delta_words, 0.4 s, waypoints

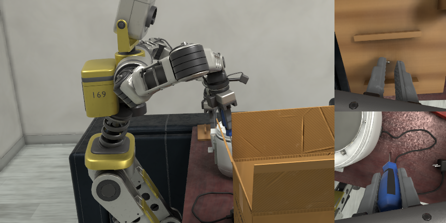R 156 567 1459, 19 98 7, 37 0 -93, 24. L 153 781 2005, 3 100 -2, -34 -1 -94, 15. Base. Camera 817, -2 33 94, 100 7 0

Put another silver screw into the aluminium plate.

R right 0 close 24 L left 1 near 2 ccw 44 tipleft 1 B500500500
